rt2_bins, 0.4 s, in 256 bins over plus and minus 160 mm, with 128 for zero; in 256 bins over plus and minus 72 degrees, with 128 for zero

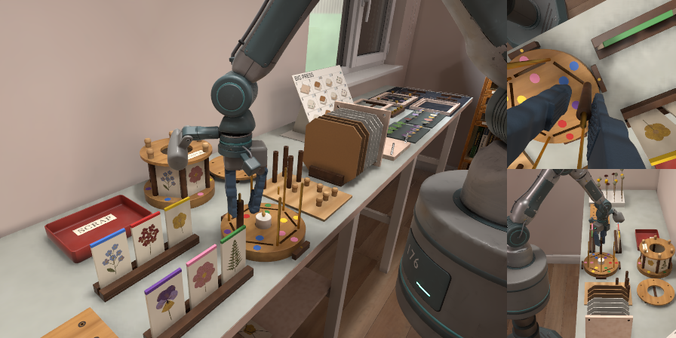R 524 -120 114, 0 0 -100, 99 10 0, 27. Base. Camera 530 488 496, -6 -90 -43, -100 6 2

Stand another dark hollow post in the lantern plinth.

0 130 128 160 128 128 128 179 128 128 128
